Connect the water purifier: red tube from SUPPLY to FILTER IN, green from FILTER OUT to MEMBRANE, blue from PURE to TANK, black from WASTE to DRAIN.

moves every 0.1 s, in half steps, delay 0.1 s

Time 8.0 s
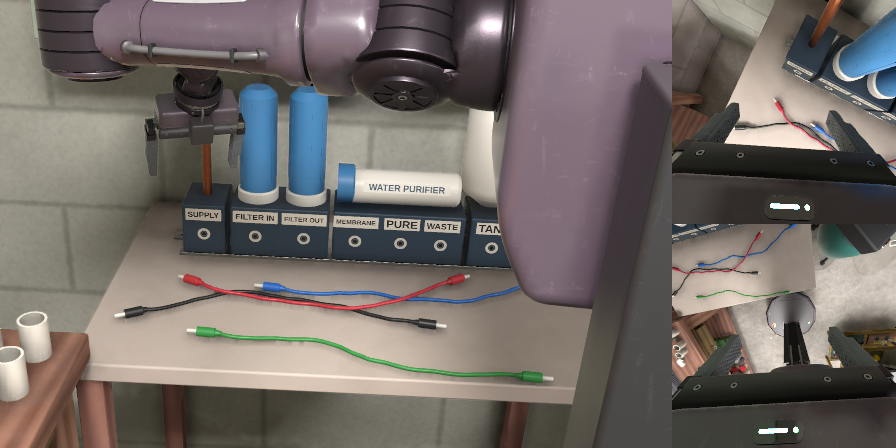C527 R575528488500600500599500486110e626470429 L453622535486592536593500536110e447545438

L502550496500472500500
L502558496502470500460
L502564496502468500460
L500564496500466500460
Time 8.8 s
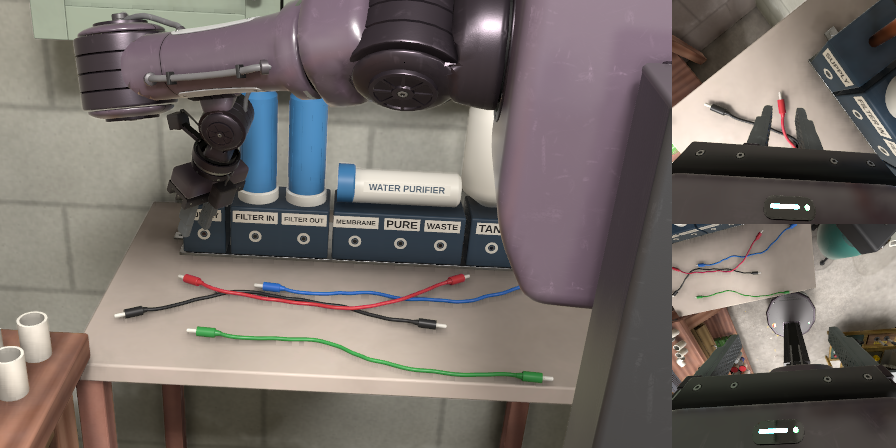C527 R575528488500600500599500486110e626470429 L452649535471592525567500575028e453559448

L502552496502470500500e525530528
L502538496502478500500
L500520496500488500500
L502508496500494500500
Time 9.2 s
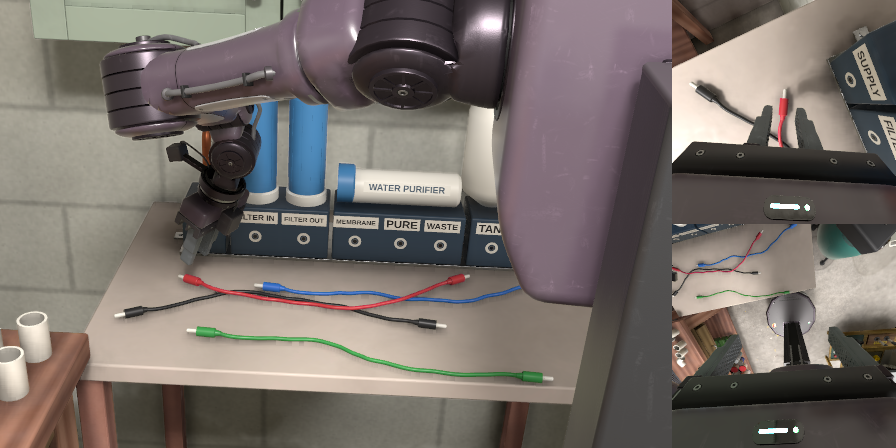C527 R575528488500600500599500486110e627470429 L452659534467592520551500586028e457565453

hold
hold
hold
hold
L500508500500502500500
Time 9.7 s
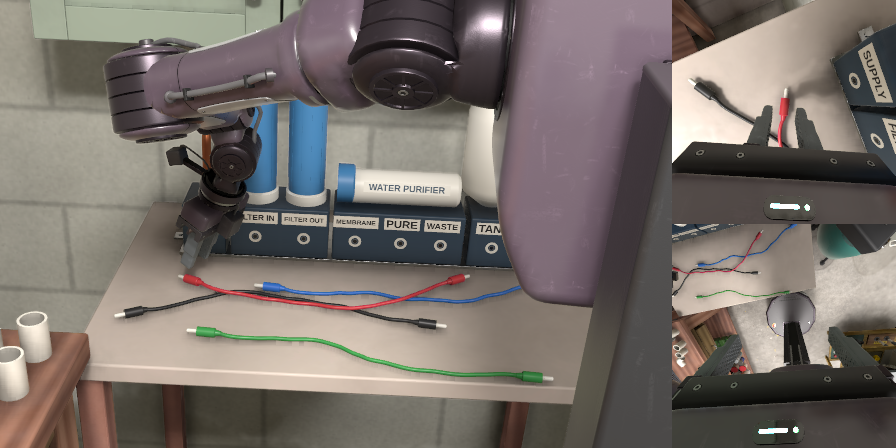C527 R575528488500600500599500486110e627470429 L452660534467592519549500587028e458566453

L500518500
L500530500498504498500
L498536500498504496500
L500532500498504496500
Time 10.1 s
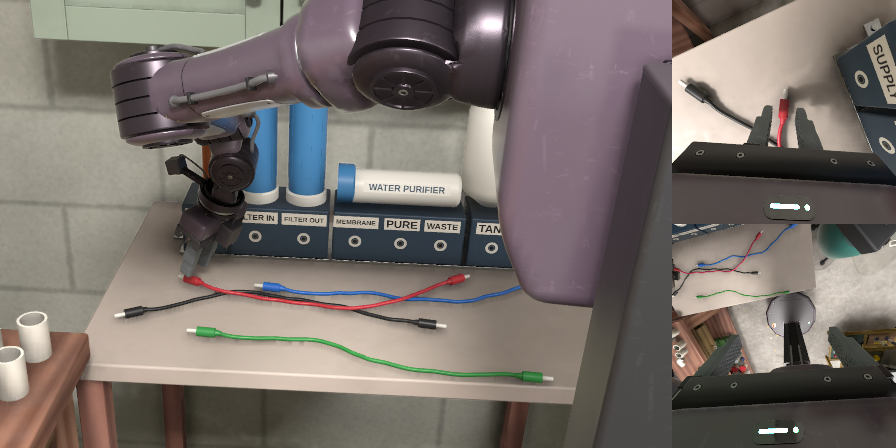C527 R575528488500600500599500486110e627470429 L452666535468593519551500586028e459568454

L500524500
L502512498
hold
hold
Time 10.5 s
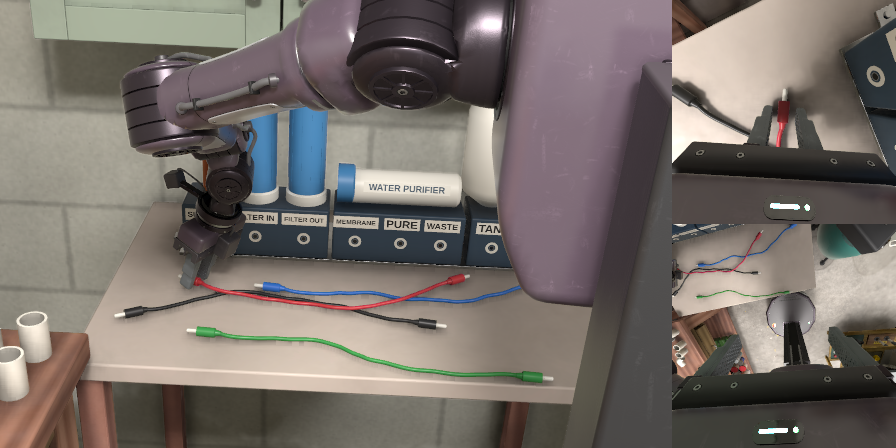C527 R575528488500600500599500486110e627470429 L451671535470593518552500585028e461571455

L502496498500500500472
hold
hold
hold
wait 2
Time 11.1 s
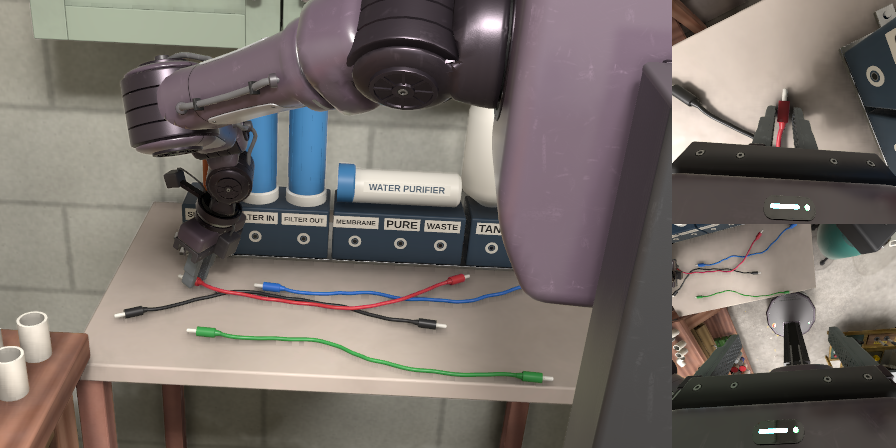C527 R575528488500600500599500486110e627470429 L451670535470594518552500585014e461571455

L502494498
L502482498500504500500
L502468498502510500500
L500452502502520502500
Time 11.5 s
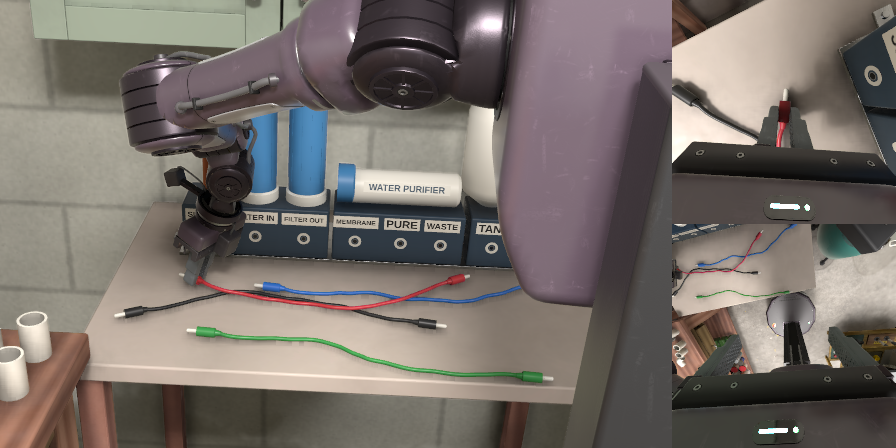C527 R575528488500600500599500486110e627470429 L452669535470594519553500585013e461570455

L501446508500530502500
L501454514500534502500
L501468516502536502500
L504480518502536502500
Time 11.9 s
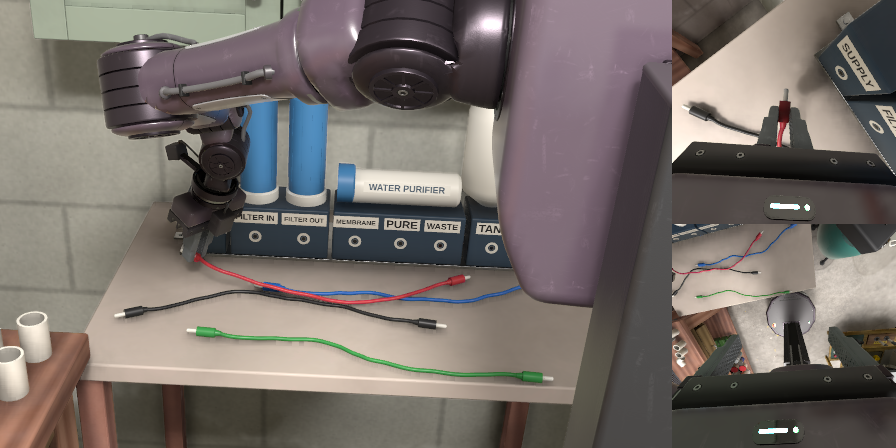C527 R575528488500600500599500486110e627470429 L451659537473593525569500572013e456564452

L502486518502536502500
L502492518502536502500
L502496518504536502500
L502496518504536502500
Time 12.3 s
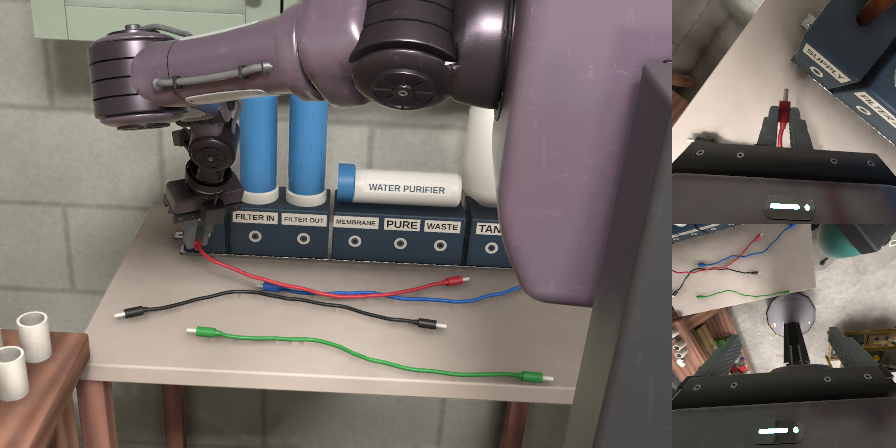C527 R575528488500600500599500486110e627470429 L452657542480592533587500550013e455562450

L501498516502536502500
L501502516502536500500
L503506514502536500500
L503510512504534500500
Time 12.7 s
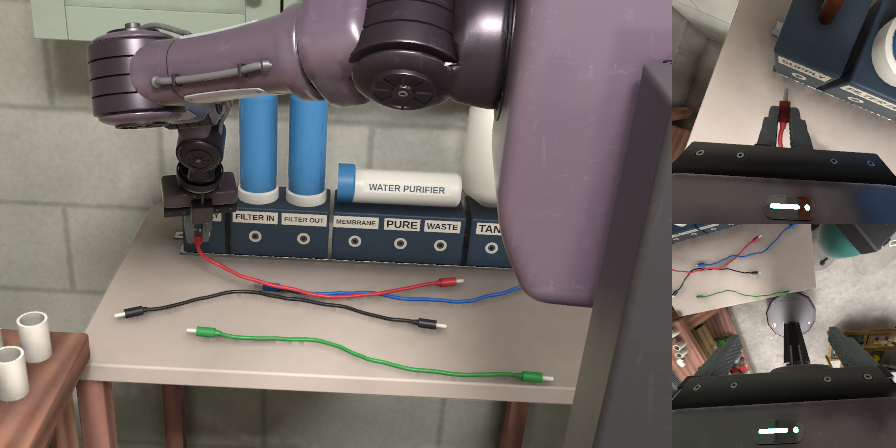C527 R575528488500600500599500486110e627470429 L452657546490591539597500524013e455562450

L505514510504532502500
L504516504502524502500
L504512500500516500500
L502506496
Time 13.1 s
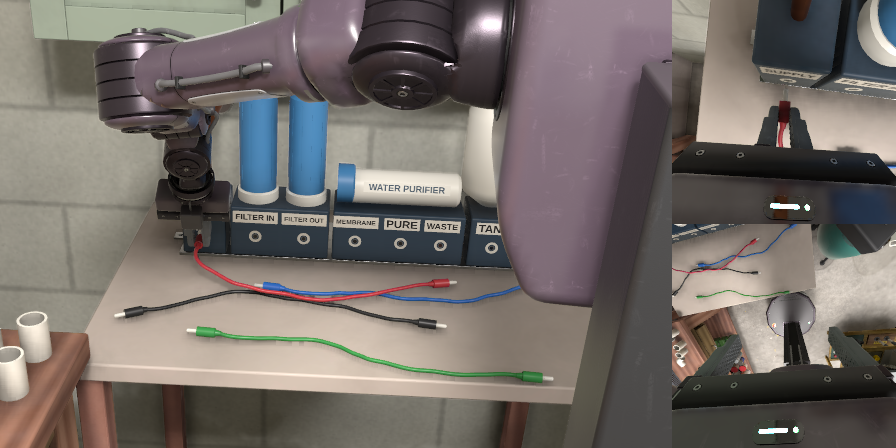C527 R575528488500600500599500486110e627470429 L452660549499591542600500502013e456563452

L502500496
hold
hold
hold
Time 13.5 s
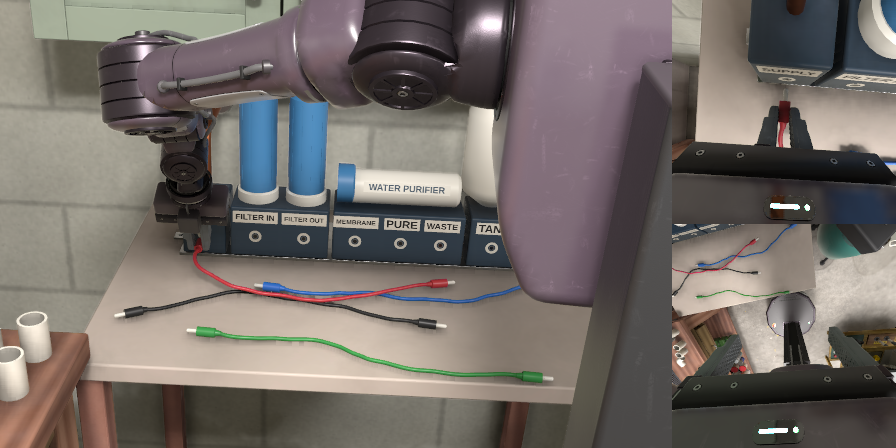C527 R575528488500600500599500486110e627470429 L452662549501591542600500498013e456564452

hold
L503496506
L503496516
L504498520
L502498522e519506530
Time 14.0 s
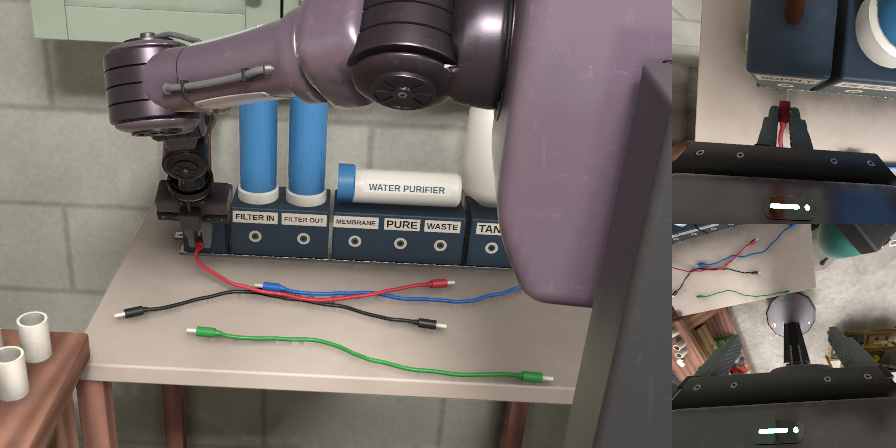C527 R575528488500600500599500486110e627470429 L452661551501591542600500498013e458564454

L502496522
L502494524
L502494524506498499500
L503494528
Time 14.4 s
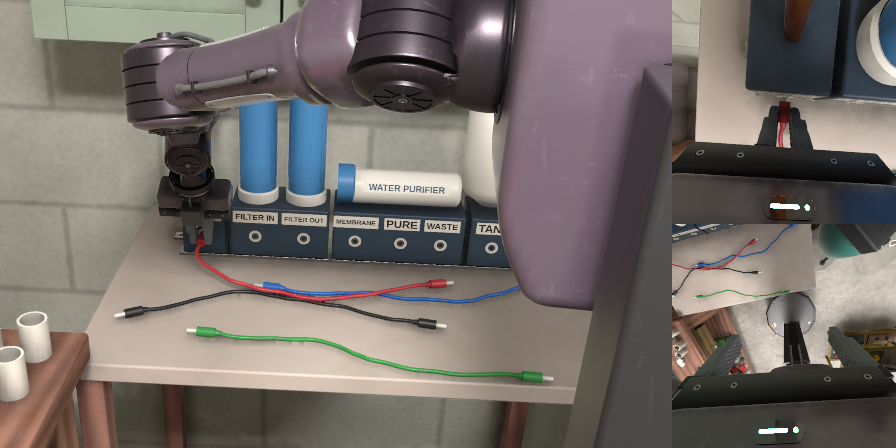C527 R575528487500600500599500487110e626470429 L452662554501591541600500498013e461565459

L501492532508500501500
L501492536
L501492536
L503494528
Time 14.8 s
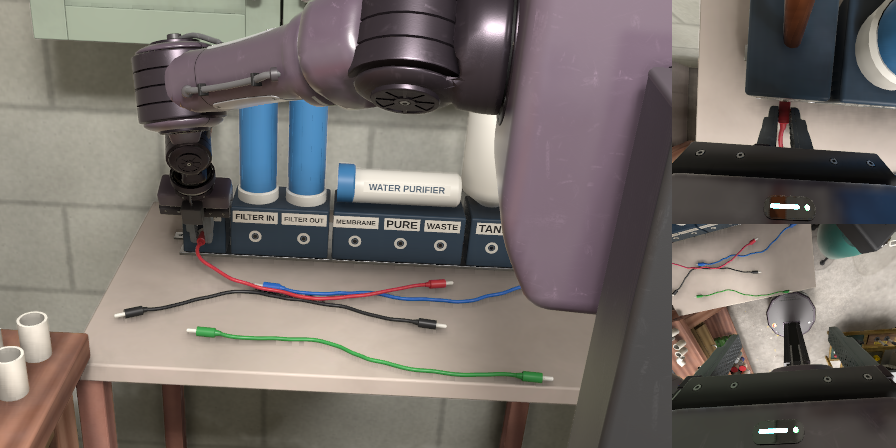C527 R575528487500600500599500487110e626470429 L452662556501591540600500497013e463566461

L501494510508498499500
L501496494504498500500
L503496492
hold
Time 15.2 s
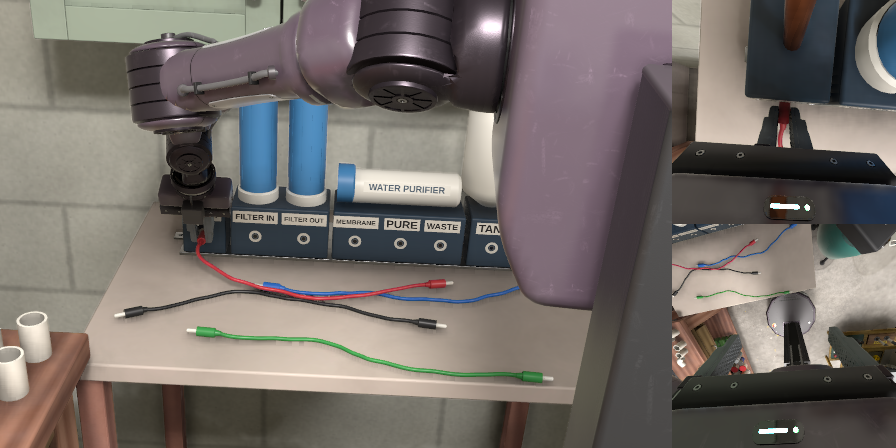C527 R575529488500600499599500486110e625470429 L452662556500591541600500498013e462566460

L503496494
hold
L503496494500500500515
hold
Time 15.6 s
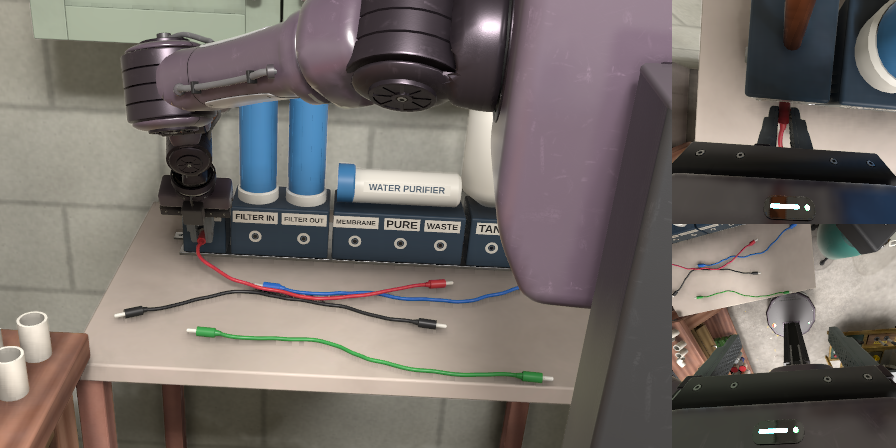C527 R575528488500600500599500486110e626470429 L452662556500591542600500498013e461566459

hold
hold
hold
hold
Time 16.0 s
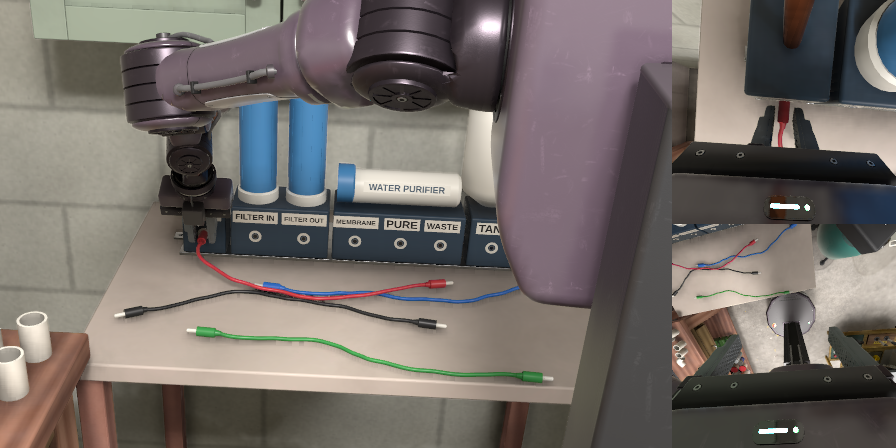C527 R575528488500600500599500486110e626470429 L452662555500591541600500498028e461566458

L502496496500502500500
L503486490500506500500
L506470479500512500500
L523458468500522500500
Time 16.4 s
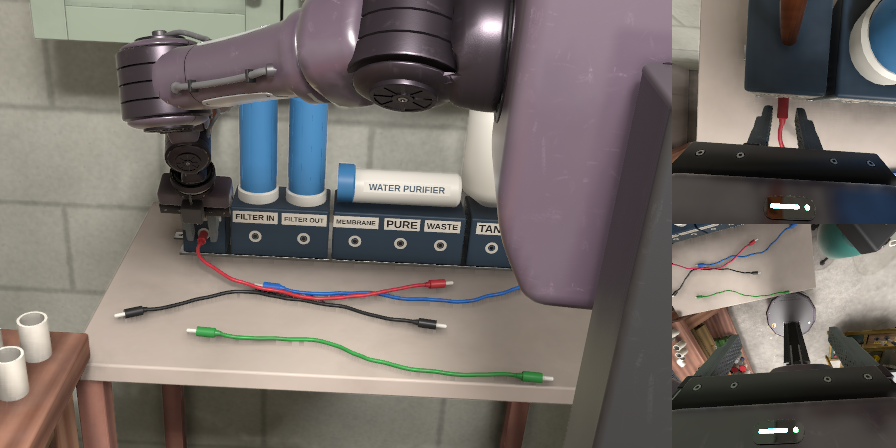C527 R575528488500600499599500486110e626470429 L453660554502591541600500495028e460565457

L549454463500532500500
L580468473500536500500
L603486485500536500500
L614498490500534500500
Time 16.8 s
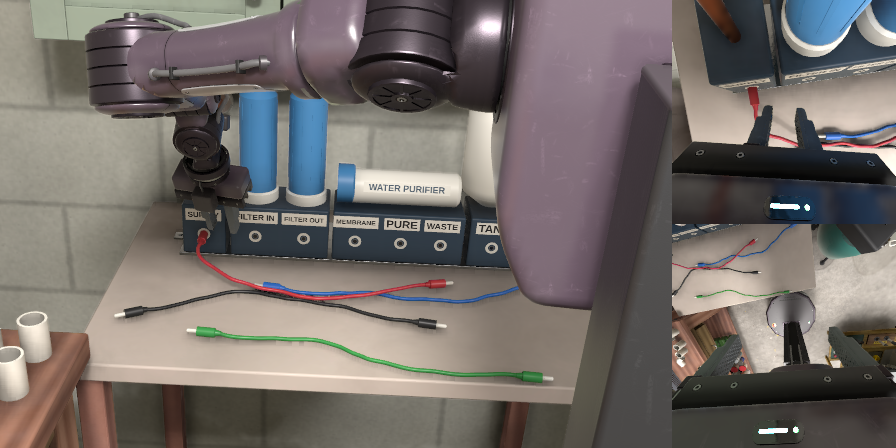C527 R575528487500600500599500486110e626470429 L465652548512591540596500471028e454559451

L614500492500534500500
L614502490500536500500e516510525
L611500488500534500500e519508528
L613498488500534500500
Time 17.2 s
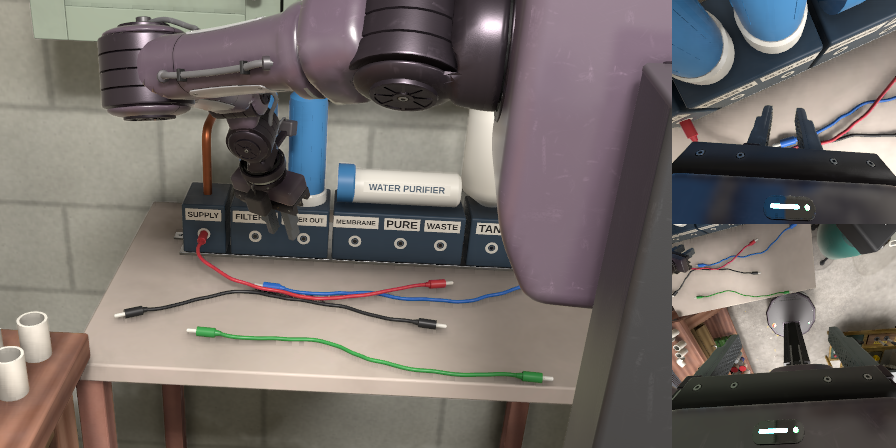C527 R575528488500600499599500486110e626470429 L490653546521591535585501447028e456561454

L613498488500534500500
L611500488500534500500
L612500490500534500500
L611500488500536500500
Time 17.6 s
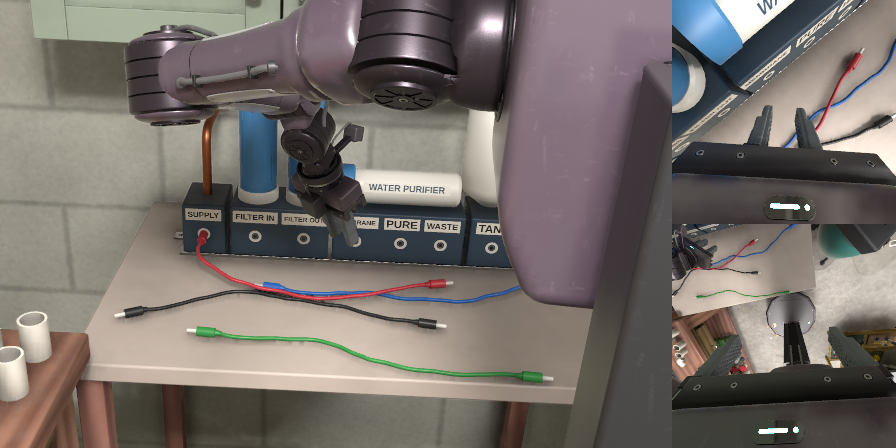C527 R575528488500600500599500486110e626470429 L515653544530591528568501427028e461564460

L611500488500536500500
L609500488500534500500
L605504486498534500500e557510549
L585516488500536500500
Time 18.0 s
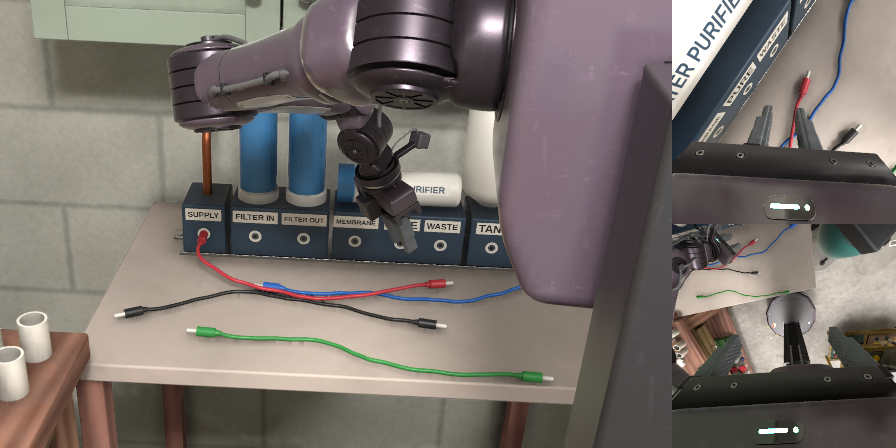C527 R575528488500600500599500486110e626470429 L536654542536591520549501413028e471568469

L561530490500534500500
L532534493500526500500
L510526497500516500500
L500512496
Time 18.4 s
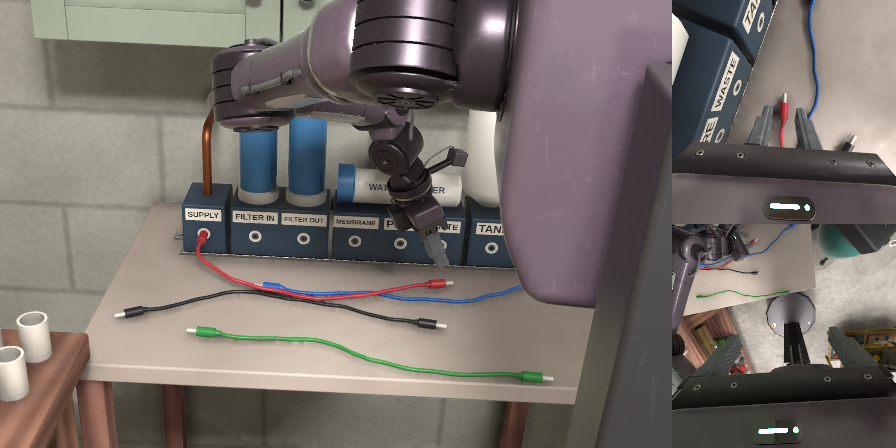C527 R575528488500600500599500486110e626470429 L551659540539591511526500403028e481571476

L500502496500502500500
hold
hold
L504508498500498500500
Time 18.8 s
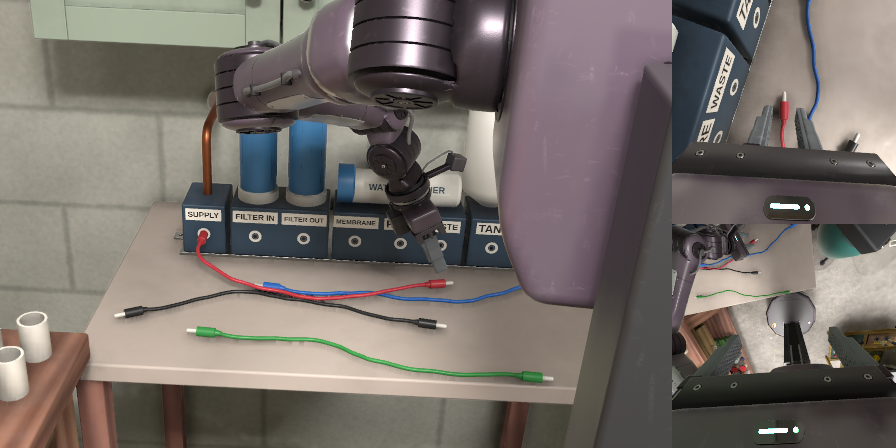C527 R575528488500600500599500486110e626470429 L550661540540591509523500403028e482571476

L502518498500496502500
L502530496500494504500
L501534494500494504500
L501530494500494502500
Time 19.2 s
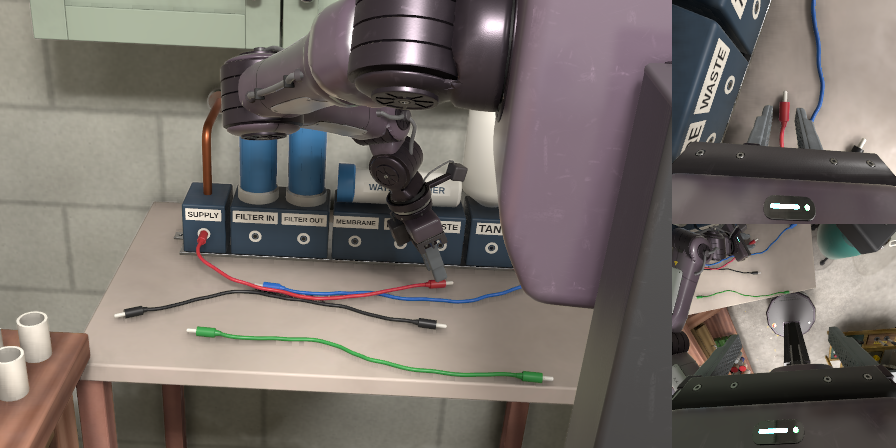C527 R575528488500600500599500486110e626470429 L551667540538592510526500403028e484573476

L502522498500496502500
L502510498
hold
L500498498
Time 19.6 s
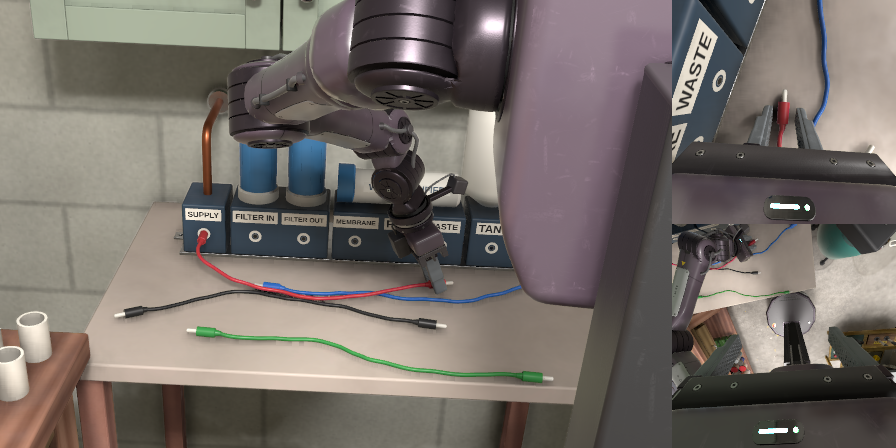C527 R575528488500600500599500486110e626470429 L551671540537592511528500404028e486575476

L502498498500500500472
hold
hold
hold
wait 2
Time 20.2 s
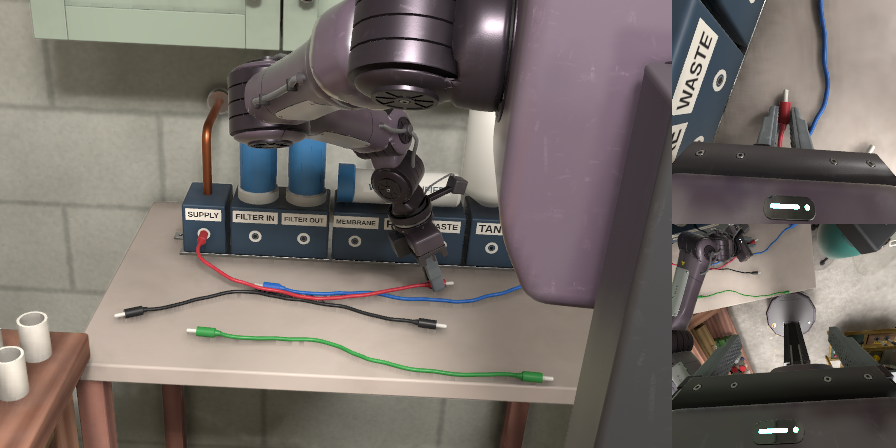C527 R575528488500600500599500486110e626470429 L551671540537592511528500404014e486575476

L500490498500498500500
L500478498500494500500
L496458498500486500500
L486438499500478500500
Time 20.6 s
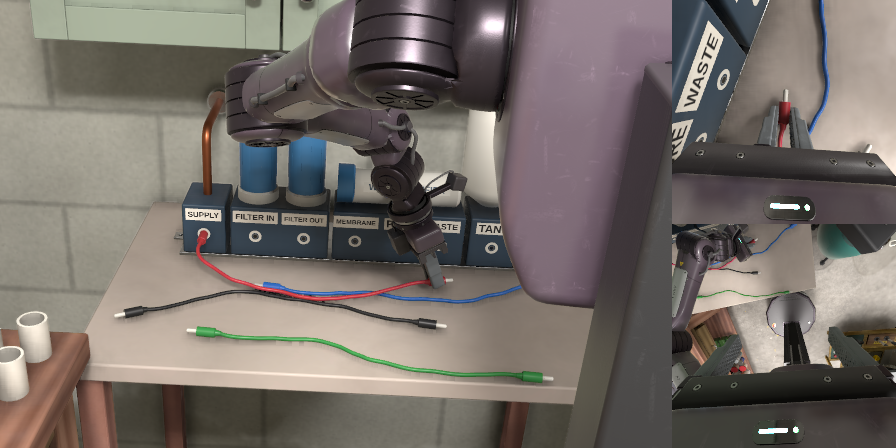C527 R575528488500600499599500486110e626470429 L550669540537592512530500405013e484575476

L464440503500470500500
L440460505502466498500
L424480505502466498500
L414490508500466500500e459482472
